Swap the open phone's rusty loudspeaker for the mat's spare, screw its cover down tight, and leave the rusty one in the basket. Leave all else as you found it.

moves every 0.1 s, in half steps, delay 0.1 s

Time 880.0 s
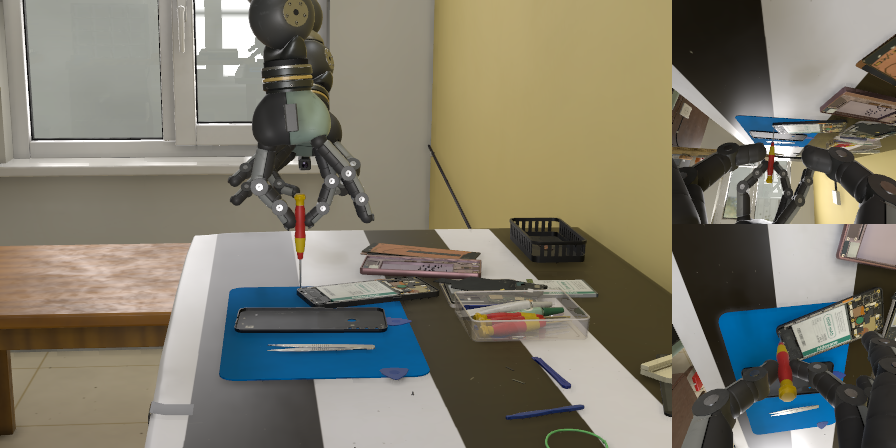C513 R489568535508599490600493507005t500488644i523578645m500511646r477578645e507455487 L492571579503571429600500504029t500524629i523398629m500477631r477397629e438466653

R499504497500548500500
R498504499501596498500
R496504498501614498500
R496504498500616500500e506528481
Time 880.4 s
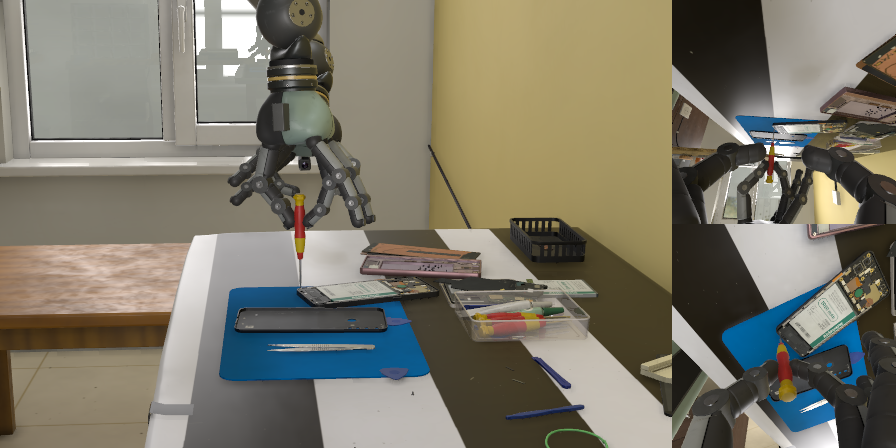C513 R488568536503599487593492463005t500488644i523578645m500511646r477578645e507458486 L492571579503571429600500504029t500524629i523398629m500477631r477397629e438466653

R498504499502616501500e508520482
R501504498501616498500e508512475
R501504498501618498500e510512472
R499504497503616499500
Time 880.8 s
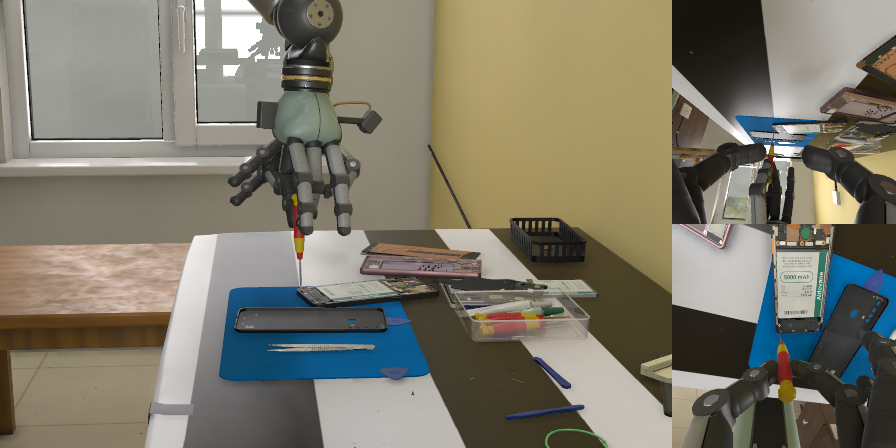C513 R489568536493599489532492405005t500488644i523578645m500511646r477578645e509462481 L492571579503571429600500504029t500524629i523398629m500477631r477397629e438466653

R499504497503616499500e513522455
R500504496502616501500e511518459
R498504495500614500500
R497504497500616500500
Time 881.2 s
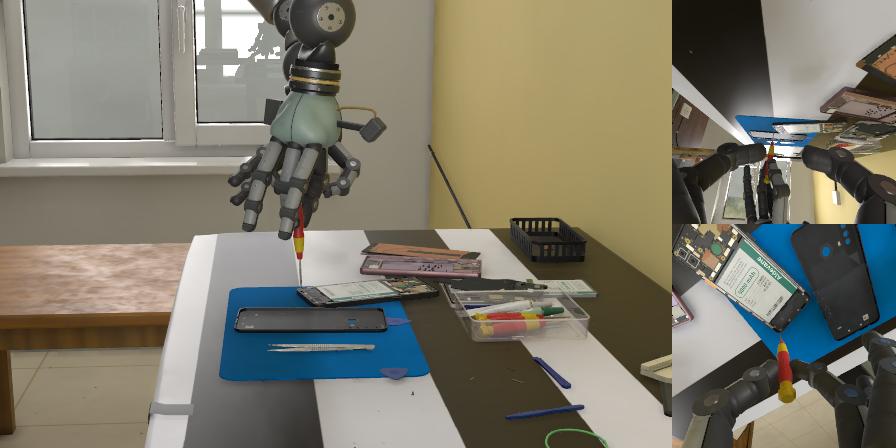C513 R489568536487599499449493414005t500488644i523578645m500511646r477578645e512465472 L492571578503571429600500504029t500524629i523398629m500477631r477397629e438466653

R497506497501616498500
R500506496501618498500
R498504495503616499500
R498504495503618499500
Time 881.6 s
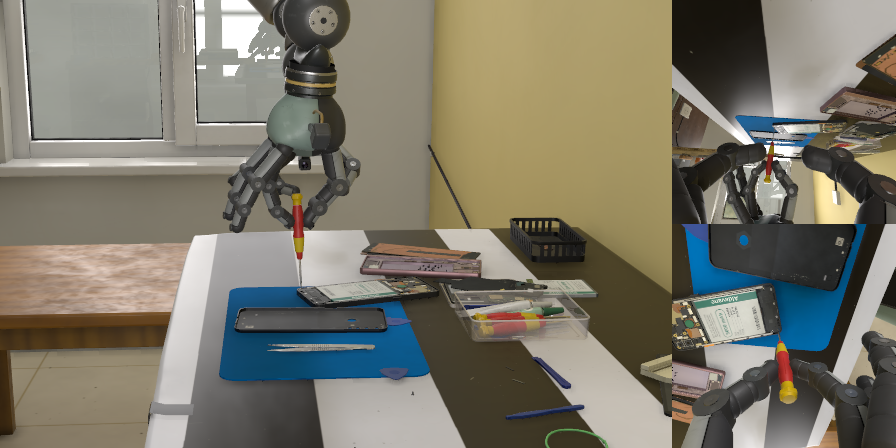C513 R489568536491599509402493483005t500488644i523578645m500511646r477578645e512474463 L492571579503571429600500504029t500524629i523398629m500477631r477397629e438466653

R497504497500618500500e494532489
R497506497500616500500
R497504497501610498500e498500514
R497504497501608498500e499492523
